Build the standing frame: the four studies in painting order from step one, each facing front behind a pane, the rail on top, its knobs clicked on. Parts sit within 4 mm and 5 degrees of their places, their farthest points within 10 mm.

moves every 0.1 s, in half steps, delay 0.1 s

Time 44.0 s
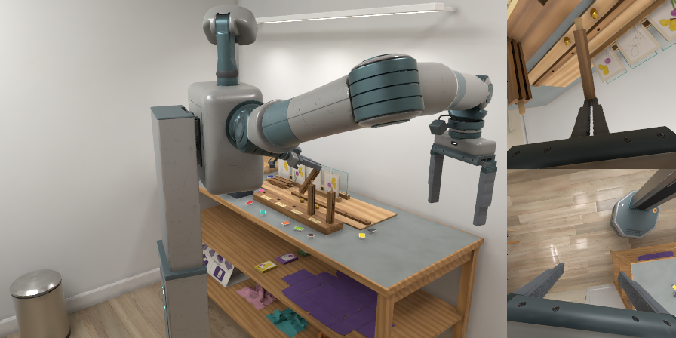C517 R611599472500600500468500595128e549523414 L568643705586542530481472594007e442578720

L438472488495470456500
L433476487495470456500e490542488
L429480487495470456500
L425484488495470456500
L420488485495472458500
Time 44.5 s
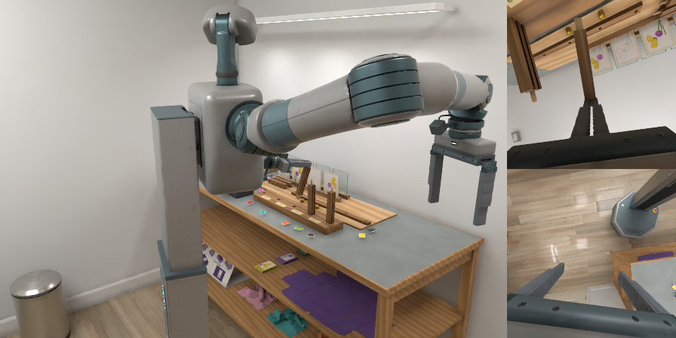C517 R610599472500600500468500595128e549523414 L555638703587518546456485589007e439584718

L420490485496474459500
L431500488497478470500
L451508492497484478500
L472522496
L487528498
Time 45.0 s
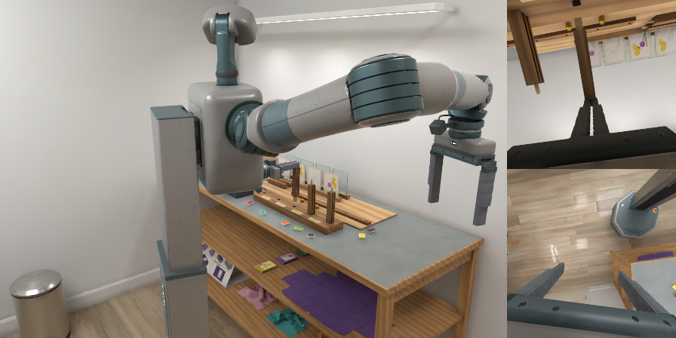C517 R610599472500600500468500595128e549523414 L543638701581501559441499581007e436595714

L493524498
hold
hold
hold
hold
L498500501
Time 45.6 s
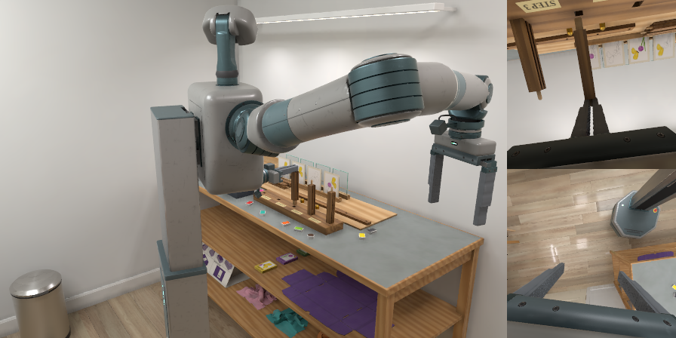C517 R610599472500600500468500595128e549523414 L542642700580500560440500580007e435599712

L496504501500502500500
L494508502
L492508500
hold
L496506499
L497508499
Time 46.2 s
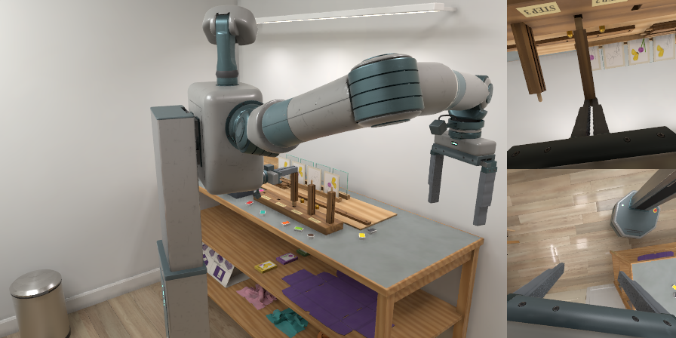C517 R610599472500600500468500595128e549523414 L541643700581500559441500581007e435599712

L499512498
L499514498
L498514501
L498516501
L498520501
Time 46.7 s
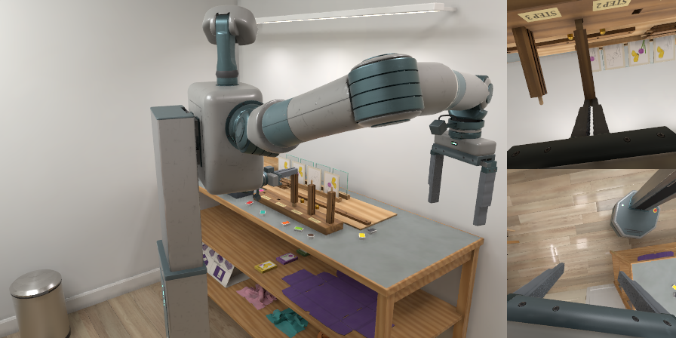C517 R610599472500600500468500595128e549523414 L541645700581500559441500581007e435601712

L498524501
L498524501
L496526501
L496530499
L494530500
